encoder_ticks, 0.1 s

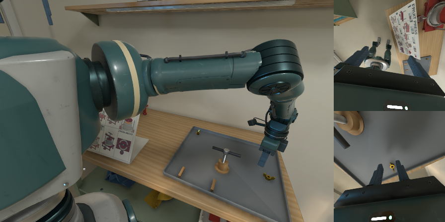R joints 75 143 -126 73 -59 53 -95, -173 -674 83, 1 0 -100, 19 -98 0, 36. L joints 150 -15 -131 45 -14 104 -134, 411 -66 553, 0 0 -100, 0 -100 0, 110. Torso joints 493. Base. Camera -303 -94 522, 71 -53 -45, -59 -81 2
2906,3672,609,2877,1373,2649,964,36,3755,1883,563,2559,1886,3235,524,110,493,0,0,2048

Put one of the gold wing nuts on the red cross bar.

2978,3672,577,2785,1356,2670,808,36,3755,1883,562,2558,1886,3235,524,110,493,0,0,2048
